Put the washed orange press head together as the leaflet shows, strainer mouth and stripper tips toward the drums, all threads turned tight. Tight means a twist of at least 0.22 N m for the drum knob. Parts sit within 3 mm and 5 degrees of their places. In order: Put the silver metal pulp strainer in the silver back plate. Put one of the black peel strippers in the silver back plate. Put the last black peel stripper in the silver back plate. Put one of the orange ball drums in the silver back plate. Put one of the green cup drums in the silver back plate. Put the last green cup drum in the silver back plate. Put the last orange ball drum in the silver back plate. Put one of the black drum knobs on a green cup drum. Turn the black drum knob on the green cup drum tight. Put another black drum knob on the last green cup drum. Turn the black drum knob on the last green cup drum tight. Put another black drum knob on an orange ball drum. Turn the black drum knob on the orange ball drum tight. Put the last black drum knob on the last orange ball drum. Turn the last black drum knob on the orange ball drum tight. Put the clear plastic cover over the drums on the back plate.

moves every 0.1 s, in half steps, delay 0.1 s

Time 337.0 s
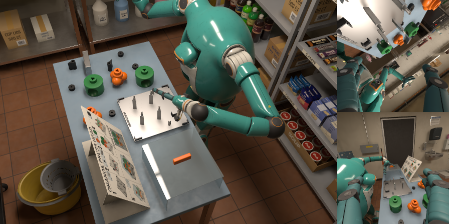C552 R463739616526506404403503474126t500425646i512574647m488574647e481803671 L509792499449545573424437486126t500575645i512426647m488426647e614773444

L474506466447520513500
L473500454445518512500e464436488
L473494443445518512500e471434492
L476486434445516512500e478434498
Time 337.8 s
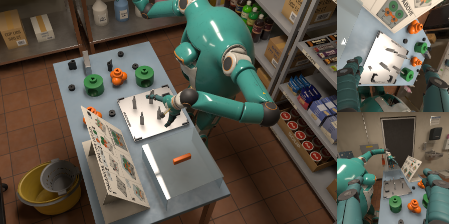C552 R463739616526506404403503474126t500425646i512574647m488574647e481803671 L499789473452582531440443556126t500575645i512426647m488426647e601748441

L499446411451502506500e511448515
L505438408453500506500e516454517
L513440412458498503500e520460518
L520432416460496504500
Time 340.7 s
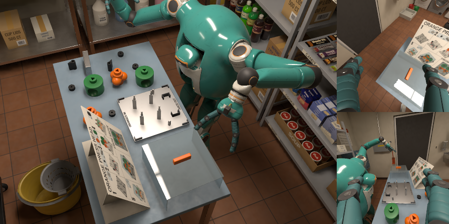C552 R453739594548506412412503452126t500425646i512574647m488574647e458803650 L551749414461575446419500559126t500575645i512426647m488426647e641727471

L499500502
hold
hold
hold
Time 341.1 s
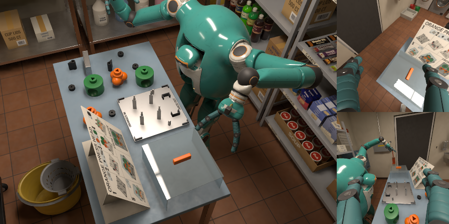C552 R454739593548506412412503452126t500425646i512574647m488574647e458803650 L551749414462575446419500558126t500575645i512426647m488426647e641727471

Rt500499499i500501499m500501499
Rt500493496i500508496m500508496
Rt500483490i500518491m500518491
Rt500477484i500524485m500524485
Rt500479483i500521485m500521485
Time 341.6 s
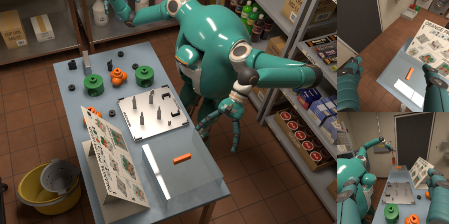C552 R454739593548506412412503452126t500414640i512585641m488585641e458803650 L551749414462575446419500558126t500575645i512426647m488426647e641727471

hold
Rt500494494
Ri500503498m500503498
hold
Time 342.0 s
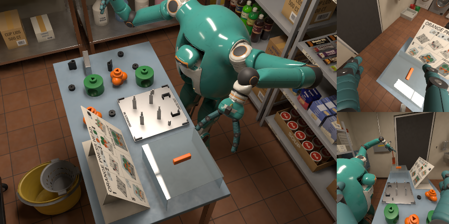C552 R454739593548506412412503452126t500398626i512600630m488600630e458803650 L551749414462575446419500558126t500575645i512426647m488426647e641727471

R498500499506500502500t500507506i500492505m500492505 Lt500493500i500507500m500507500
R496504501522502504500t500512510i500487508m500487508 Lt500488500i500512500m500512500
R492508500539504508500t500512510i500488508m500488508e487430559 Lt500489500i500512500m500512500
R488510499555506510500t500512509i500489507m500489507e490394584 Lt500491500i500511500m500511500
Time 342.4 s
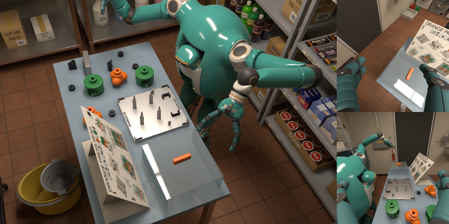C552 R453740593547517413412507454126t500406632i512593635m488593635e457800652 L551749414462575446419500558114t500566646i512435647m488435647e641727471

R486514498563512510500t500503502i500498501m500498501e496370586 Lt500493500i500511500m500511500
R486516496565518511500t500511506i500491504m500491504e508356579 Lt500494500i500511500m500511500
R485518496565522511500t500503503i500496503m500496503e514360557 Lt500494500i500511500m500511500
R483518495561528512500t500502502e516370533 Lt500494500i500511500m500511500
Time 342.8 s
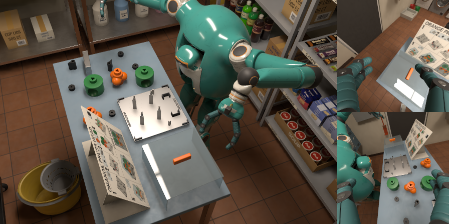C552 R450744593536558427407518469126t500416639i512585639m488585639e456774670 L551749414462575446419500558092t500557646i512448647m488448647e641727471

R481520495557534511500i500501500m500501500 Lt500493500i500511500m500511500
R483522495553540510500t500501500i500499500m500499500 Lt500492500i500511500m500511500
R483524495547546510500t500501500i500499500m500499500 Lt500491500i500512500m500512500
R481526495541552511500 Lt500491500i500512500m500512500
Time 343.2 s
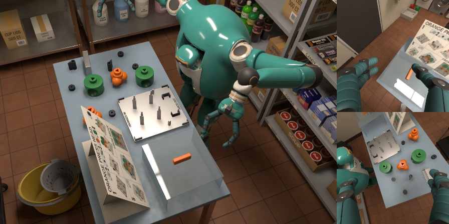C552 R445749592515586452402518503126t500416640i512583641m488583641e460748674 L551749414462575446418500558071t500549646i512461647m488461647e641727471

R478528496534558511500 Lt500491500i500505500m500505500
R476530496526562513500 Lt500491500i500506500m500506500
R478530496519564513500 Lt500489500
R478530496512566511500 Lt500496499i500502499m500502499
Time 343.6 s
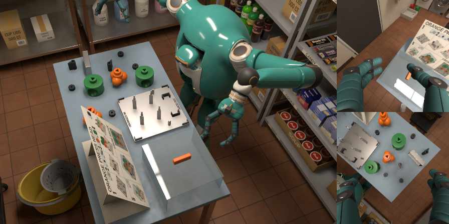C552 R440756592490596472412505548126t500417640i512583641m488583641e458741670 L551749414462575446418500558052t500538646i512470647m488470647e641727471

R479532494504568509500 Lt500491498i500509498m500509498
R478532496496568509500 Lt500495500i500501500m500501500
R478532496490568508500 Lt500491498i500506499m500506499
R478530498484568506500 Lt500499501i500497501m500497501
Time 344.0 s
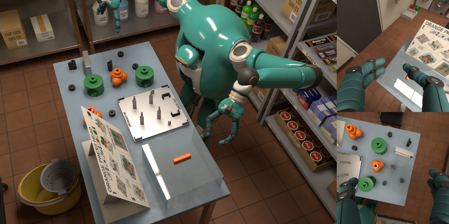C552 R434762592473595483446500584126t500417640i512583641m488583641e456741668 L551749414462575446419500558038t500530645i512475646m488475646e641727471

R476532498480566505500
R478530498478564505500 Lt500502501
R478530498474564504500
R478530498471564501500
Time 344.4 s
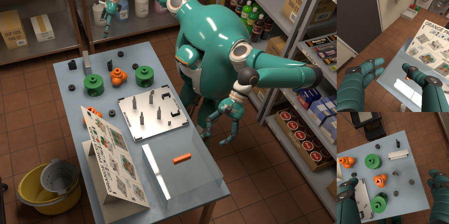C552 R429769591462591485493513599126t500417640i512583641m488583641e457742669 L551749414462575446419500558039t500529646i512473647m488473647e641727471

R478530498469562500500
R478530498469562500500
R478530498467562500500
R478530498466560497500
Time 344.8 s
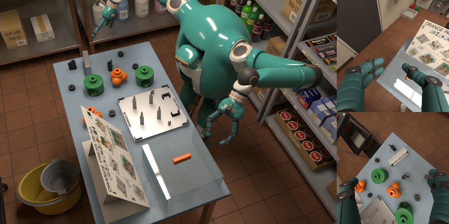C552 R424776591455588484537535586126t500417640i512583641m488583641e459743672 L551749414462575446419500558039t500529646i512473647m488473647e641727471

R478530498464558497500
R478530498464558495500
R478530498465558491500e501504502
R478530498464558487500
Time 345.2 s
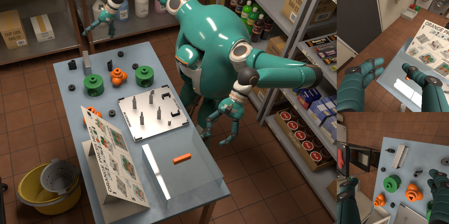C552 R419782590450585482570551550126t500417640i512583641m488583641e460744674 L551749414462575446419500558039t500529646i512473647m488473647e641727471

R476528498465558485500
R476530498465558483500
R476532498468558481500
R476534498469558477500
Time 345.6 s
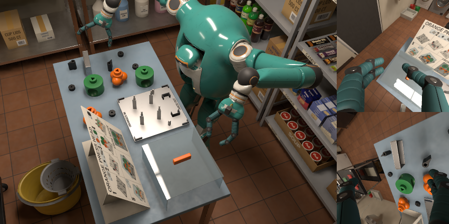C552 R414789590453586481587549502126t500417640i512583641m488583641e459747674 L551749414462575446419500558039t500529646i512473647m488473647e641727471

R474534497471558476500
R473532499474556473500
R473534499477558471500
R474534497481558470500
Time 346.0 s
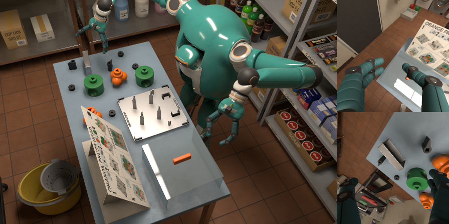C552 R408796590462590480585526455126t500417640i512583641m488583641e456753671 L551749414462575446419500558039t500529646i512473647m488473647e641727471

R474536497486558467500
R472536497493558465500
R472538497499556465500
R472538495507554465500
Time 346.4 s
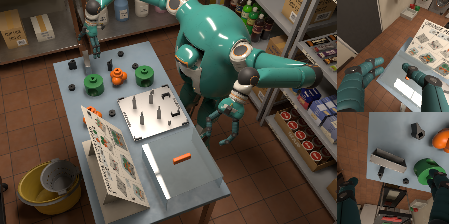C552 R403804589478596485561502421126t500417640i512583641m488583641e451761664 L551749414462575446419500558039t500529646i512473647m488473647e641727471

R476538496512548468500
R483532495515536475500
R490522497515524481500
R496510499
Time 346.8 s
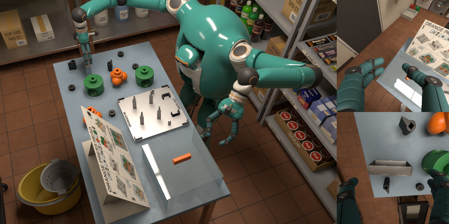C552 R398812589498600497533498406126t500417640i512583641m488583641e445766650 L551749414462575446418500558039t500529646i512473647m488473647e641727471

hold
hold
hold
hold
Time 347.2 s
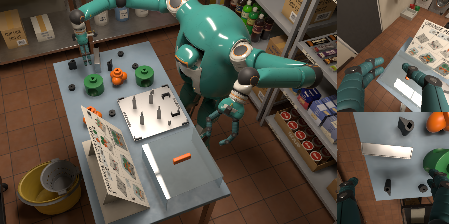C552 R398812589500600500530500405126t500417640i512583641m488583641e444767646 L551749414462575446419500558039t500529646i512473647m488473647e641727471

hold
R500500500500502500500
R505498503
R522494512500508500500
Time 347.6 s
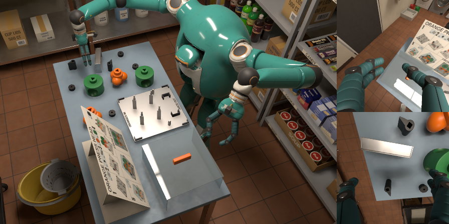C552 R398813589500600500530500404126t500417640i512583641m488583641e444767647 L551749414462575446419500558039t500529646i512473647m488473647e641727471

R541490523500514500500
R556490531500522500500
R560496532500526500500
R545512524501520498500
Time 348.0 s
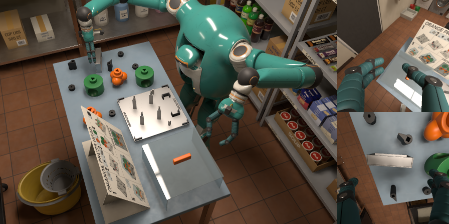C552 R408811594499600500517500402126t500417640i512583641m488583641e447765655 L551749414462575446419500558039t500529646i512473647m488473647e641727471

R526526513501514498500
R509520504
hold
hold
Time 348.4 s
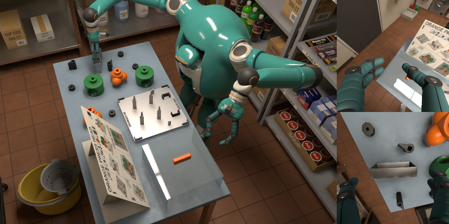C552 R413814597500600500509500400126t500417640i512583641m488583641e450765661 L551749414462575446419500558039t500529646i512473647m488473647e641727471

R500502500
R498516499
R496532499
R498544501
R499546502
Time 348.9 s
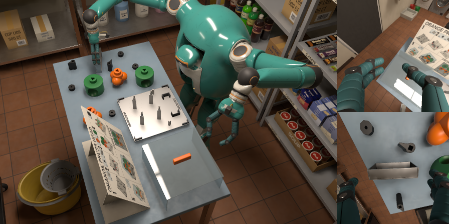C552 R412818596500600500509500400126t500417640i512583641m488583641e450767661 L551749414462575446419500558039t500529646i512473647m488473647e641727471

R500538500
R501526498
R500514500
hold
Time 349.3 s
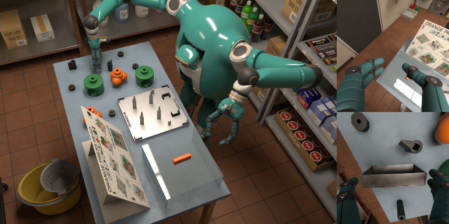C552 R412826596500600500509500400126t500417640i512583641m488583641e450770661 L551749414462575446419500558039t500529646i512473647m488473647e641727471

hold
hold
Rt500505504i500494504m500494504
Rt500509506i500490506m500490506
Rt500510505i500490505m500490505
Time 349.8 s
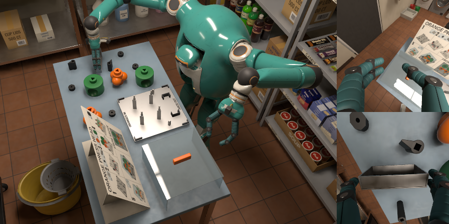C552 R412827597500600500509500400126t500418642i512581643m488581643e450770661 L551749414462575446419500558039t500529646i512473647m488473647e641727471

Rt500511503i500489503m500489503
Rt500503500i500499500m500499500
Ri500500501m500500501
R500484500t500505503i500496503m500496503
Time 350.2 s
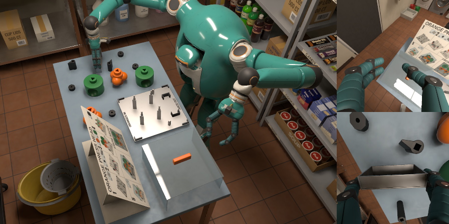C552 R412827597500600500509500400126t500426645i512574646m488574646e450770661 L551749414462575446419500558039t500529646i512473647m488473647e641727471

R500454500t500509503i500490503m500489503
R504428493497492510500t500510504i500489503m500489503
R513414483493476527500t500510503
R525418469492460539500t500508502i500494501m500494501
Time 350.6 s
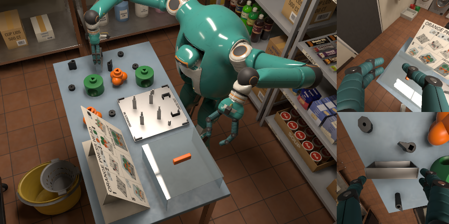C552 R413815595494600499513499401116t500433648i512566648m488566648e450766661 L551749414462575446419500558039t500529646i512473647m488473647e641727471

R538430450493450544500t500506501i500495501m500495501
R538450450495456534500t500495497i500504498m500504498
R519478474t500500499i500499499m500500499
Rt500493497i500505498m500506498
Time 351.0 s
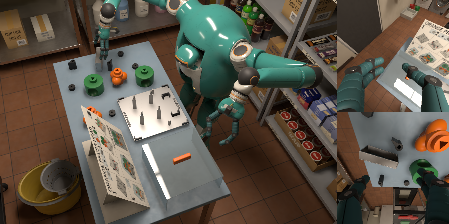C552 R419802586469595489543503410110t500437648i512564649m488563648e452759665 L551749414462575446419500558039t500529646i512473647m488473647e641727471

hold
R500500500m500504499
Ri500503499
R497490503501504496500t500490498i500510498m500509498
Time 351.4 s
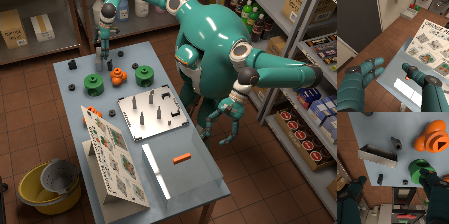C552 R419802586470595489543503410118t500432646i512567647m488567647e452759665 L551749414462575446419500558039t500529646i512473647m488473647e641727471

R493478511501510490500t500484494i500516494m500515494
R488488522500516484500t500486495
R484512531501522480500
R483528535503526480500m500504498
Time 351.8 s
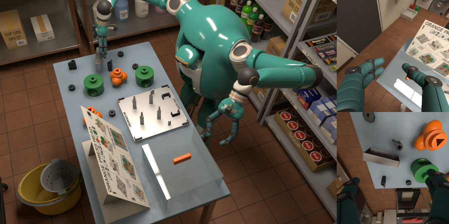C552 R417800589477597491535500406126t500417641i512581642m488580642e452758665 L551749414462575446419500558039t500529646i512473647m488473647e641727471

R483534533503528480500
R485538525503526480500m500501500
R486540521505524481500
R490538514506520483500
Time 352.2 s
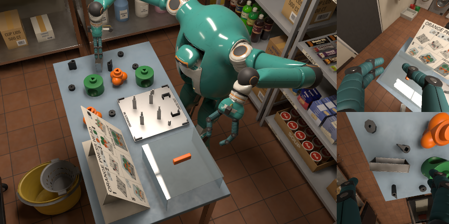C552 R414808596491600496516498401126t500416640i512583641m488583641e452761665 L551749414462575446419500558039t500529646i512473647m488473647e641727471

R494534507505516487500
R498520501502508492500
R499508502
hold
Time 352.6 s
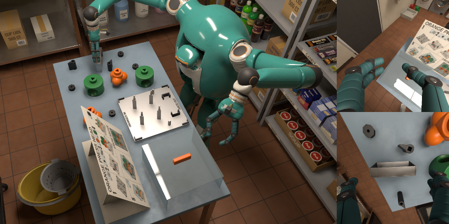C552 R413813597500600499506499400126t500416640i512583641m488583641e451764662 L551749414462575446419500558039t500529646i512473647m488473647e641727471

hold
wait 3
R500502500
hold
hold
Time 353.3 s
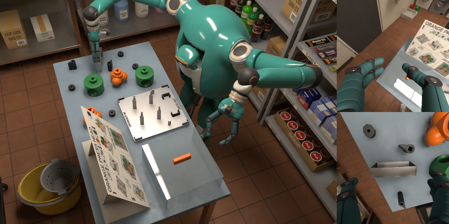C552 R413814598500600499507499400126t500416640i512583641m488583641e451764662 L551749414462575446419500558039t500529646i512473647m488473647e641727471

hold
R501518498502502501500
R499534498
R499546498
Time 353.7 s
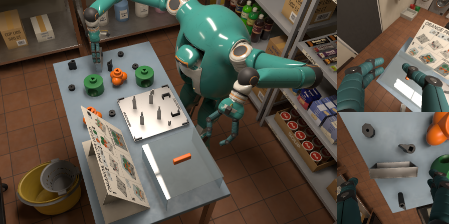C552 R413816598500600500506500400126t500416640i512583641m488583641e451765662 L551749414462575446419500558039t500529646i512473647m488473647e641727471

R500548500
R502540501 L500500500
R500528500
R500516500
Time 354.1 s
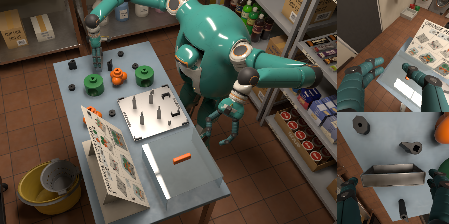C552 R413825597500600500506500400126t500416640i512583641m488583641e451769662 L551749414462575446419500558039t500529646i512473647m488473647e641727471

hold
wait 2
Rt500510505i500493504m500491505
Rt500514505i500489505m500487505
Rm500488504
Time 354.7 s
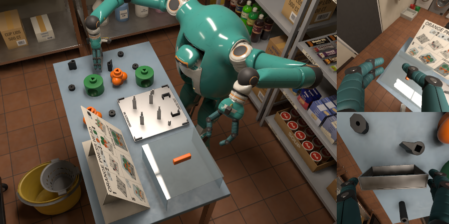C552 R413827597499600500506500400126t500417641i512582642m488582642e451770662 L551749414462575446419500558039t500529646i512473647m488473647e641727471

Ri500491503m500491502
Rt500496499i500494502m500495502
Rt500504502i500488504m500489504
Rt500515505i500484505m500484505
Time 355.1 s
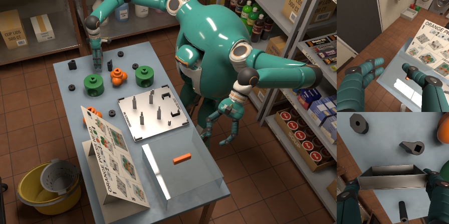C552 R413827597499600500506500400126t500424644i512571646m488571646e451770662 L551749414462575446419500558039t500529646i512473647m488473647e641727471

Rt500521506i500484504m500483504
Rt500526508i500481503m500480503
Rt500526507i500480502m500479502
Rt500524507m500479503
hold
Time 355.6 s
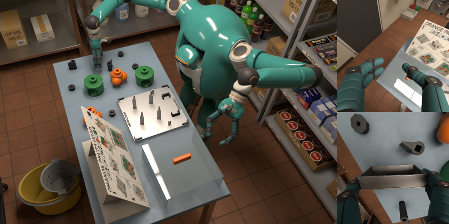C552 R413826598499600501506501400126t500426645i512569646m488569646e451770662 L551749414462575446419500558039t500529646i512473647m488473647e641727471

hold
R500474500
R501444498498498501500t500523507i500482504m500480504
R504420491495486517500
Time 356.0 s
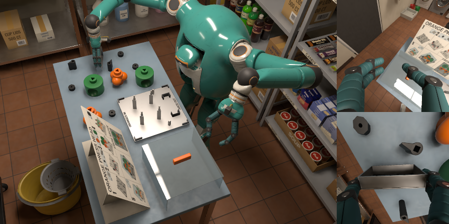C552 R413823597499600500506501400126t500426645i512569646m488569646e451769662 L551749414462575446419500558039t500529646i512473647m488473647e641727471

R515414481492472531500
R528420464492460537500
R538434448494452538500t500524506i500480504m500479504
R545448437495446534500
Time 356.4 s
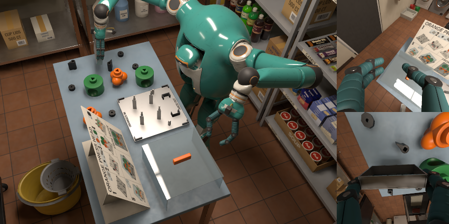C552 R417806591477597493529500404126t500425645i512570646m488570646e452760666 L551749414462575446419500558039t500529646i512473647m488473647e641727471

R550456435499442529500
R553462433504438524500
R555466434507438520500
R557472434511438515500
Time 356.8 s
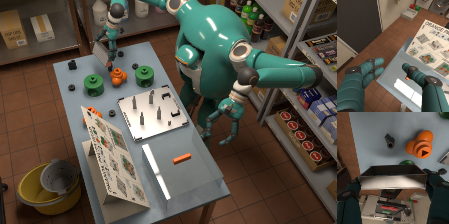C552 R428796577463591481566511426126t500426645i512570646m488570646e451759662 L551749414462575446418500558039t500529646i512473647m488473647e641727471

R558474437513438514500
R557476440515438512500
R558478443515438512500
R560482445514438510500
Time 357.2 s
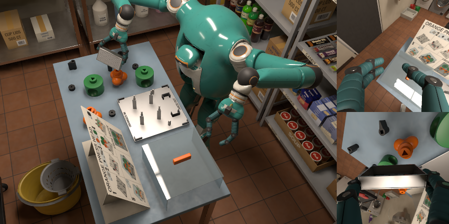C552 R440791563464589473590526465126t500426645i512570646m488570646e445760650 L551749414462575446418500558039t500529646i512473647m488473647e641727471

R559482447514438510500
R561482450515436512500
R562484452515436512500
R562486452513438512500
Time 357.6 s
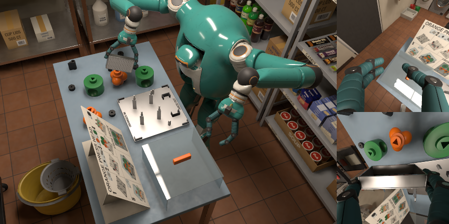C552 R454787552470590468593535514126t500426645i512570646m488570646e442760636 L551749414462575446418500558039t500529646i512473647m488473647e641727471

R564486453513438512500
R565488455513438512500
R567490456512438511500
R571490459512436511500e506468437
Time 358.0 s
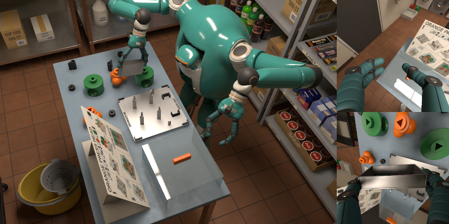C552 R468784541478591465572539557126t500426645i512570646m488570646e440758621 L551749414462575446418500558039t500529646i512473647m488473647e641727471

R573490459512436511500e510454439
R575492460514438510500e514464429
R579496461514438508500
R583498460514438508500
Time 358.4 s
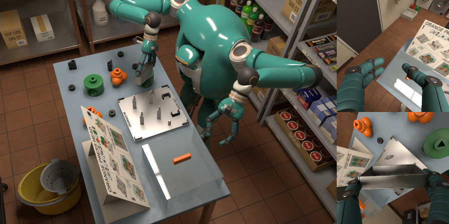C552 R484783532486593467534536587126t500426645i512570646m488570646e442751606 L551749414462575446418500558039t500529646i512473647m488473647e641727471

R586504463517438506500
R588512465524438504500
R587522467529440501500e549484409
R575544472533446498500e550486420
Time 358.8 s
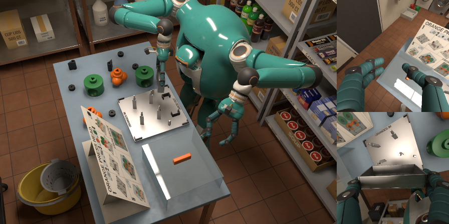C552 R503785525496597478489522597126t500426645i512570646m488570646e449748587 L551749414462575446418500558039t500529646i512473647m488473647e641727471

R559568478536452497500
R534588488525470498500m500478504
R511594497511488499500
R501580502
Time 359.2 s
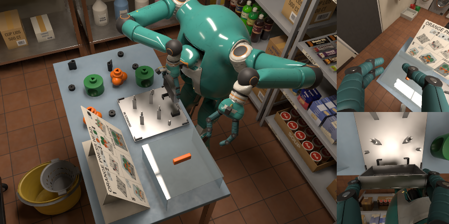C552 R514801521500600499461501592126t500426645i512570646m488570646e459751572 L551749414462575446418500558039t500529646i512473647m488473647e641727471

R499558502
R500530500
R502510501
hold
